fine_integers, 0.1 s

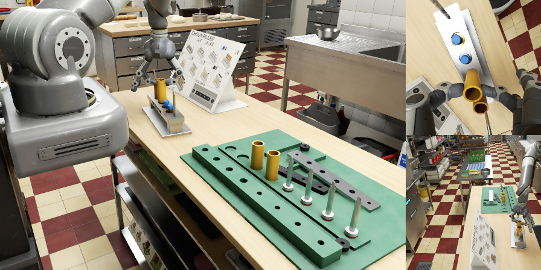R 481 507 978, -1 1 -100, -85 53 2, 27, tips 0 -27 157, 30 96 176, 0 23 159, -30 95 176. Base. Camera -19 -650 1375, 46 78 -44, 86 -51 0
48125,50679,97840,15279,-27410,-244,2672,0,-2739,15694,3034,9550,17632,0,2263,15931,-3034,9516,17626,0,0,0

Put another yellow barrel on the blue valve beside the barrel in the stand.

48133,50703,97417,15280,-27417,-243,1191,0,-1659,15200,3034,9513,17649,0,530,15074,-3034,9482,17641,-2,-2,5
